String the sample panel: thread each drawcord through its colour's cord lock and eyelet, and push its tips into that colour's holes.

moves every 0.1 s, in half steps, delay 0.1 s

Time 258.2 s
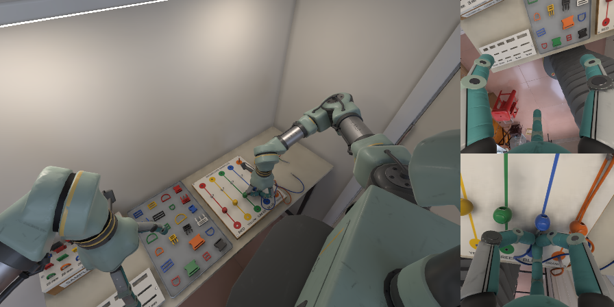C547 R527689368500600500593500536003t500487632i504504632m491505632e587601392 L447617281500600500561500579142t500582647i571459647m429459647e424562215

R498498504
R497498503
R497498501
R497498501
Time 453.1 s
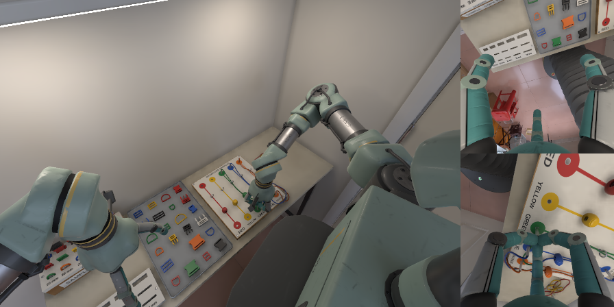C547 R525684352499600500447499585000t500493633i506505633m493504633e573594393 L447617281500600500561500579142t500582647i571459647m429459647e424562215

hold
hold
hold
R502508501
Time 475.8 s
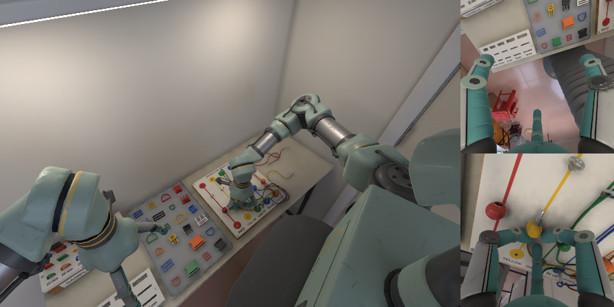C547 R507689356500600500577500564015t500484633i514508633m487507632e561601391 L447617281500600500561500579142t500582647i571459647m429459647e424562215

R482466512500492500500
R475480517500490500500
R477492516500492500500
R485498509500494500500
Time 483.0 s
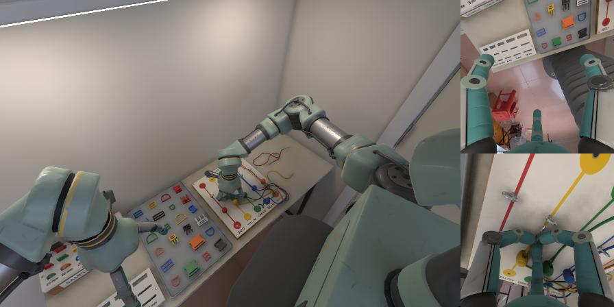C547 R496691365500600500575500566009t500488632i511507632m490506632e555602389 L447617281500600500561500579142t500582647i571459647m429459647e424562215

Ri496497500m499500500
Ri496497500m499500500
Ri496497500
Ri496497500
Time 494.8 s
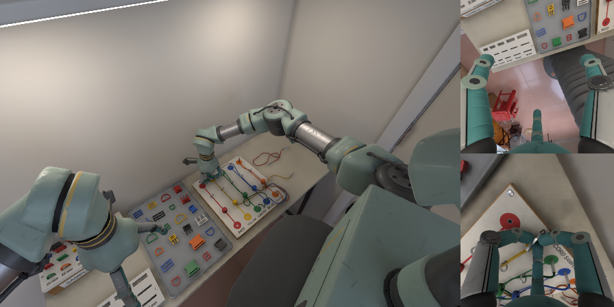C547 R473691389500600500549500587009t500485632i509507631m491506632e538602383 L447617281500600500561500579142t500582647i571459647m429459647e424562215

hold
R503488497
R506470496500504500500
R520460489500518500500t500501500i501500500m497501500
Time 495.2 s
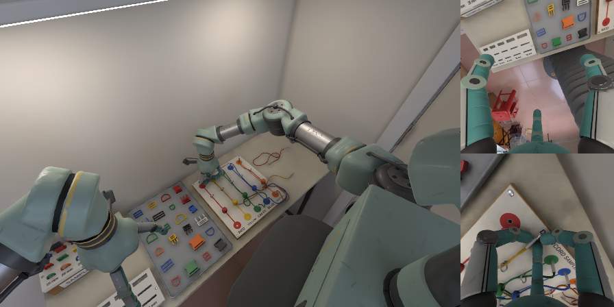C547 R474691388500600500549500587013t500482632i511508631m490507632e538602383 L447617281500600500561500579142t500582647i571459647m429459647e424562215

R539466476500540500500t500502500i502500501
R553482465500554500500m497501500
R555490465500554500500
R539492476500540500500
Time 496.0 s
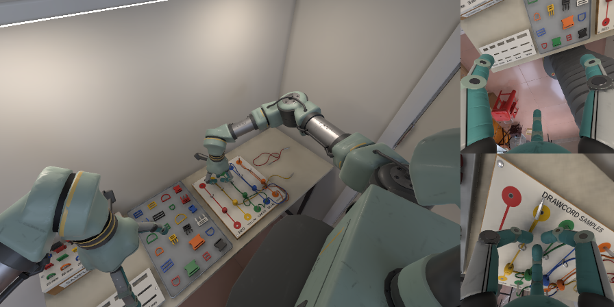C547 R484685382500600500578500563015t500484632i513508632m486508632e549598388 L447617281500600500561500579142t500582647i571459647m429459647e424562215

R503498497
hold
hold
hold
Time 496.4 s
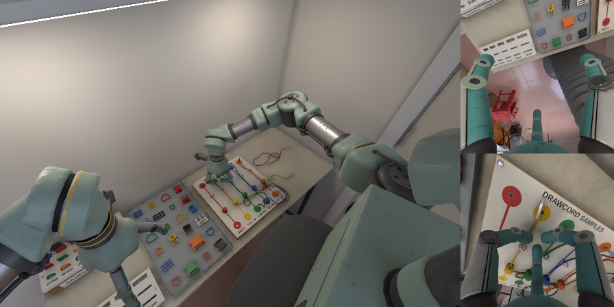C547 R484685382500600500578500563015t500484632i513508632m486508632e549598388 L447617281500600500561500579142t500582647i571459647m429459647e424562215

hold
hold
hold
hold
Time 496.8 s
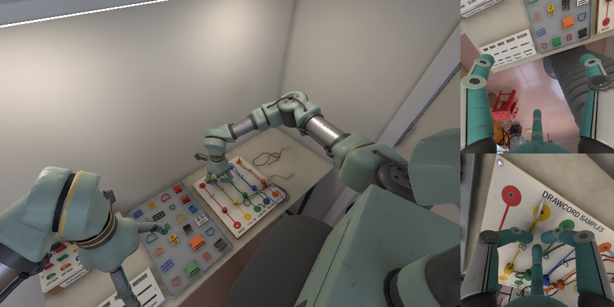C547 R484685382500600500578500563015t500484632i513508632m486508632e549598388 L447617281500600500561500579142t500582647i571459647m429459647e424562215

hold
hold
hold
hold
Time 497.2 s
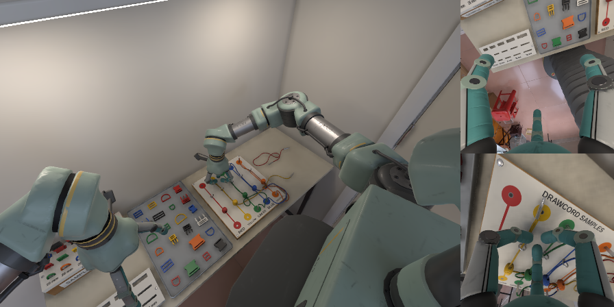C547 R484685382500600500578500563015t500484632i513508632m486508632e549598388 L447617281500600500561500579142t500582647i571459647m429459647e424562215

R485512504500492500500
R472526509500486500500
R472532509500486500500
R484528506
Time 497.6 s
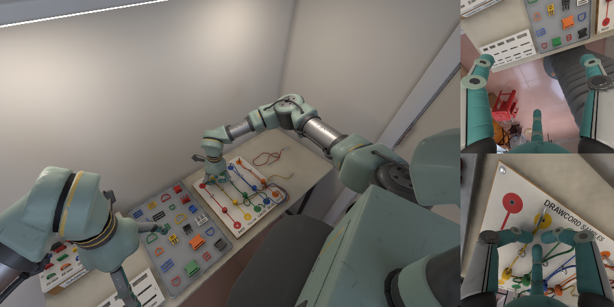C547 R481688383500600500574500567015t500484632i513508632m486508632e546599387 L447617281500600500561500579142t500582647i571459647m429459647e424562215

R497516503
hold
hold
Ri501501501
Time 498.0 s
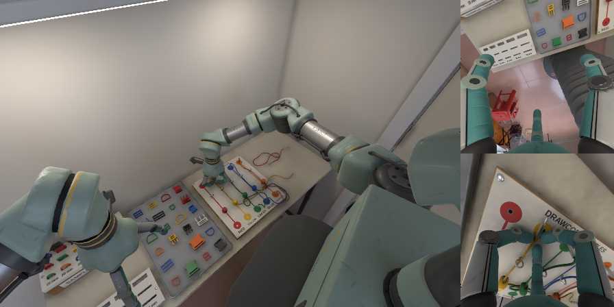C547 R479691384500600500573500569015t500484632i513507632m486508632e544602385 L447617281500600500561500579142t500582647i571459647m429459647e424562215

hold
Rt500504501i497498501m503499501
Ri496498501m504498501
Rt500505500i496498500
Rt500505500i495497500m504497500
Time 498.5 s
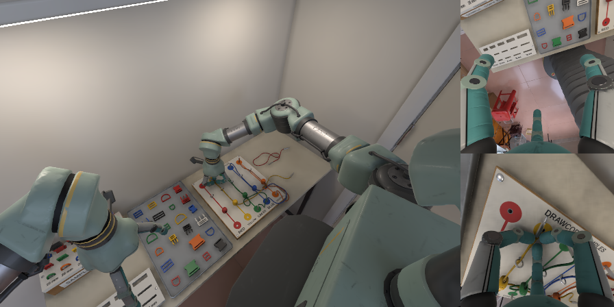C547 R479691384500600500573500569009t500488633i511506633m489506633e544602385 L447617281500600500561500579142t500582647i571459647m429459647e424562215

Rt500505500i496497500m505497500
Rt500505500i500499500
Rt500499500i501500500m505498500
Rm505497499
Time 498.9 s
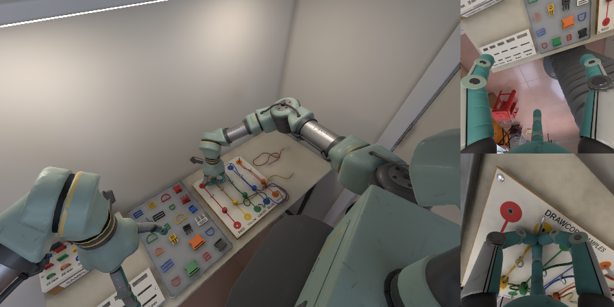C547 R479691384500600500573500569002t500492633i509506633m493504633e544602385 L447617281500600500561500579142t500582647i571459647m429459647e424562215

Rm505497499
Rm505497500
Rt500501499i499500499m501500499
Rt500503498i496498497m504498497
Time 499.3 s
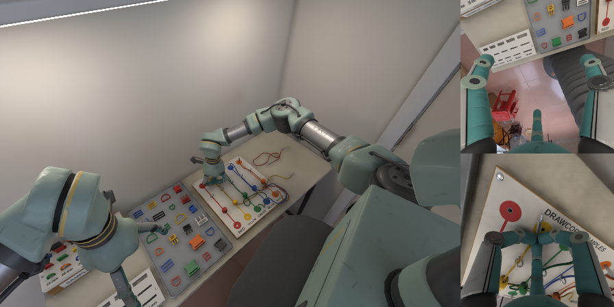C547 R480691384500600500573500568002t500489633i509505633m495502633e544602385 L447617281500600500561500579142t500582647i571459647m429459647e424562215

Rt500505497i494497496m505498495
R501500498i495497497
hold
R501496498
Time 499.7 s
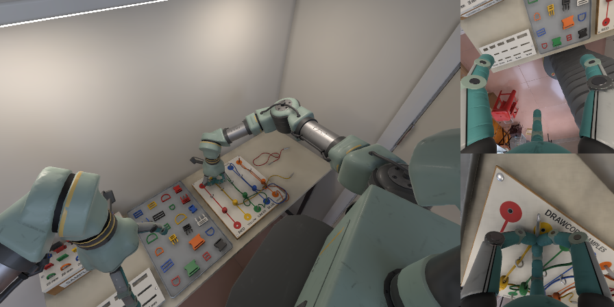C547 R480691384500600500573500569000t500490632i507504631m495503632e544602385 L447617281500600500561500579142t500582647i571459647m429459647e424562215

R503494499
R503488499
R503482499t500503499i499499499m504497498
R501470498t500502499m503498498
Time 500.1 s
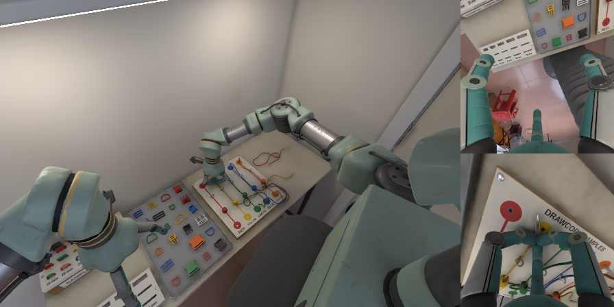C547 R480690384500600500573500569000t500491633i507504631m495503633e544602385 L447617281500600500561500579142t500582647i571459647m429459647e424562215

R501460498
R500454500501498503500m504498497
R499454502
R494460504503496508500
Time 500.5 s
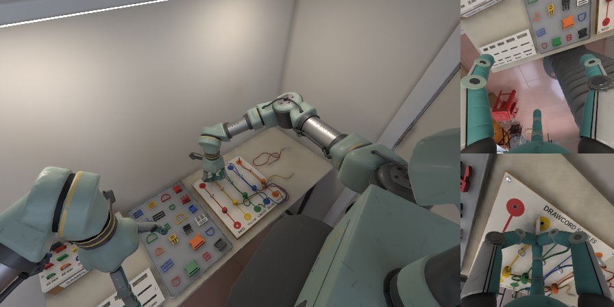C547 R479684384499600500572500569000t500491633i508504632m495503633e545598386 L447617281500600500561500579142t500582647i571459647m429459647e424562215

R490468507503496512500
R494482504
R497490501
hold
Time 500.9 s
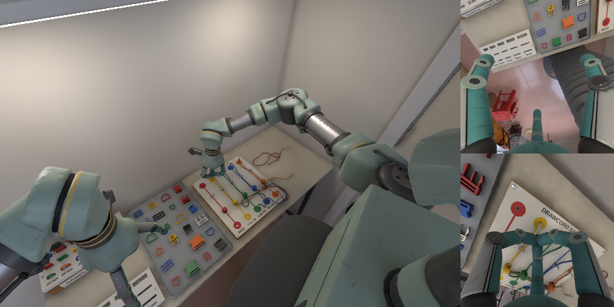C547 R478679385494600502571503570000t500491633i508504632m495503633e548595388 L447617281500600500561500579142t500582647i571459647m429459647e424562215

hold
hold
Ri498499499m504497497
Rt500503498
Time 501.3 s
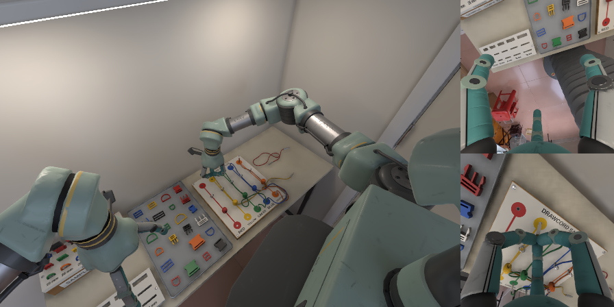C547 R478679385494600502571503570000t500491633i508504632m495503633e548595388 L447617281500600500561500579142t500582647i571459647m429459647e424562215

hold
hold
R507506499
R510514498
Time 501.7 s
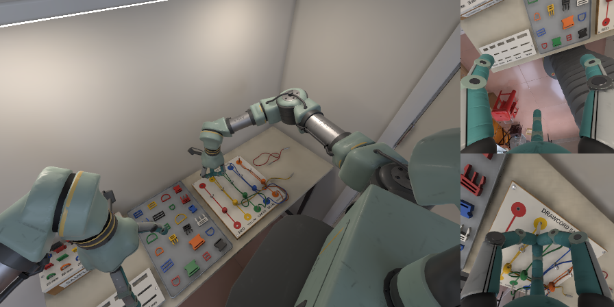C547 R478679385494600502571503570000t500491633i507504632m495503633e548595388 L447617281500600500561500579142t500582647i571459647m429459647e424562215

R510514498i497499499
hold
Ri497499498m505497497
hold
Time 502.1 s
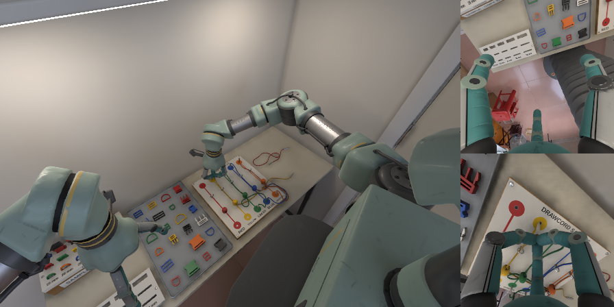C547 R479681385494600502571503570000t500491633i507504632m495503633e548596388 L447617281500600500561500579142t500582647i571459647m429459647e424562215

hold
Rt500504498m505497496
hold
hold
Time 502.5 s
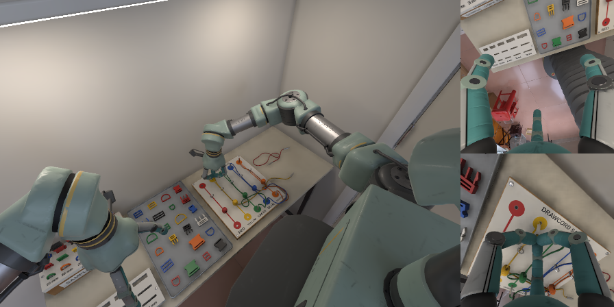C547 R479681385494600502571503570000t500491633i507504632m495503633e548596388 L447617281500600500561500579142t500582647i571459647m429459647e424562215

R503496499t500504497i497498498m506496496
hold
Ri496498498
hold
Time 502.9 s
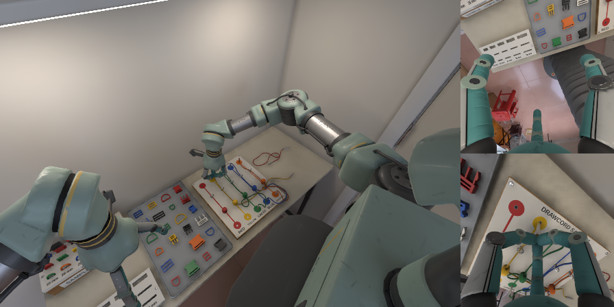C547 R479681385494600502571503570000t500491633i507504632m495503633e549596388 L447617281500600500561500579142t500582647i571459647m429459647e424562215

Ri496498497
hold
R503498499
R502500501
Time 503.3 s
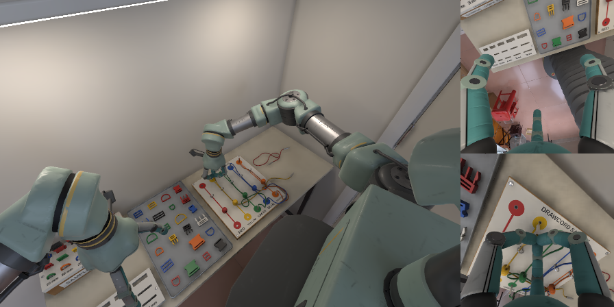C547 R479681385494600502571503570000t500491633i507504632m495503633e549596388 L447617281500600500561500579142t500582647i571459647m429459647e424562215

R503502503
hold
R503500499
R503500499
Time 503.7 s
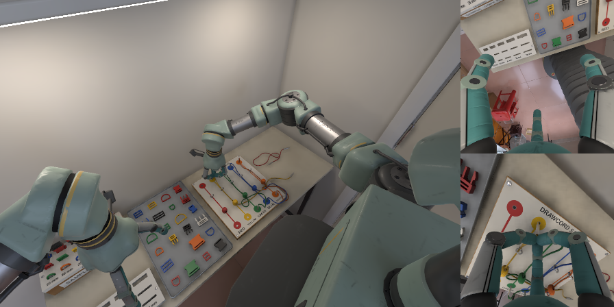C547 R479682386494600502571503570000t500491633i507504632m495503633e549597388 L447617281500600500561500579142t500582647i571459647m429459647e424562215

hold
R503500499
hold
hold
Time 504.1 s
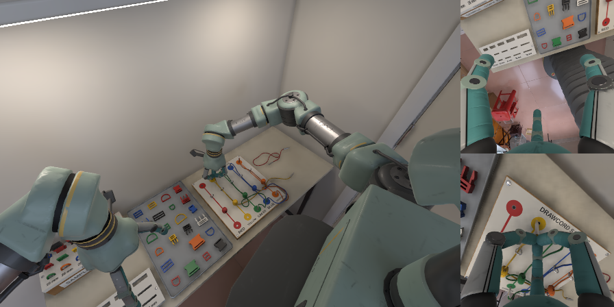C547 R479682386494600502571503570000t500491633i507504632m495503633e549597388 L447617281500600500561500579142t500582647i571459647m429459647e424562215

R501498498
hold
hold
hold
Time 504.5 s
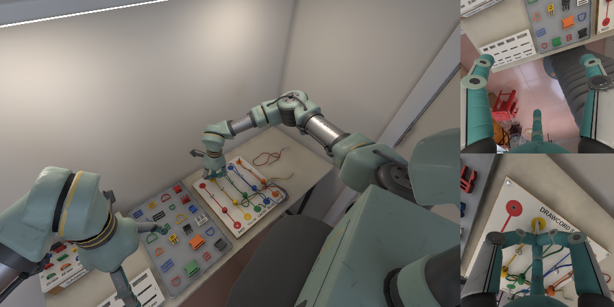C547 R479682386494600502571503570000t500491633i507504632m495503633e549597388 L447617281500600500561500579142t500582647i571459647m429459647e424562215

R501494498
R503492499
R503490499
R505492498
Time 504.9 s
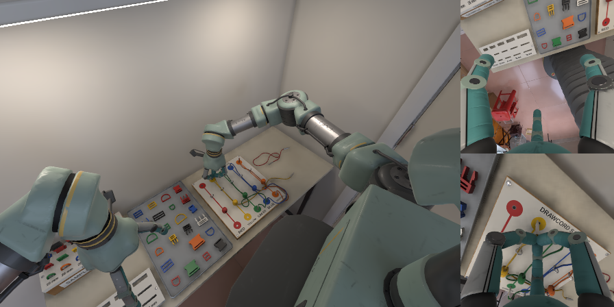C547 R479682386494600502571503570000t500491633i507504632m495503633e549597388 L447617281500600500561500579142t500582647i571459647m429459647e424562215

hold
hold
hold
hold
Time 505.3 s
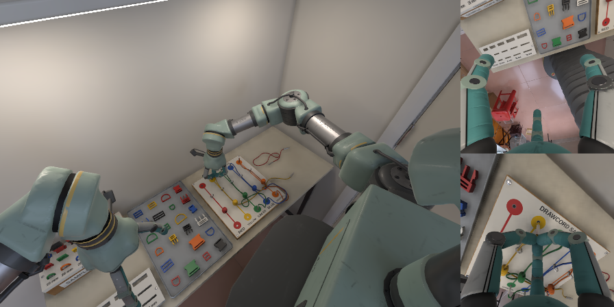C547 R480681386494600502571503570000t500491633i507504632m495503633e549596388 L447617281500600500561500579142t500582647i571459647m429459647e424562215

hold
hold
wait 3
R501496498
R498496499
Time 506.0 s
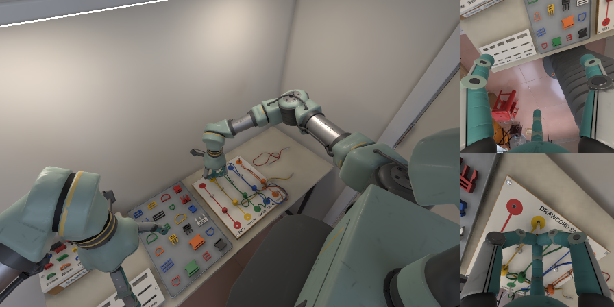C547 R480681386494600502571503570000t500491633i507504632m495503633e549596388 L447617281500600500561500579142t500582647i571459647m429459647e424562215

hold
R498496499
hold
hold
